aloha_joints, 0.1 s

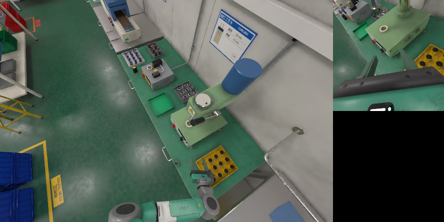R joints 128 -48 -12 121 -132 78 -99, 168 -200 256, 71 -43 -57, -54 -84 -3, 64. Torso joints 507. Base. Camera 253 -29 999, 37 -20 -91, -48 -88 0
[2.233, -0.832, -0.208, 2.108, -2.301, 1.360, -1.726, 0.58, 0.507, 0.000, 0.000, 0.000]

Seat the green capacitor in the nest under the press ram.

[2.233, -0.887, -0.137, 1.996, -2.228, 1.263, -1.887, 0.55, 0.506, 0.000, 0.000, 0.000]
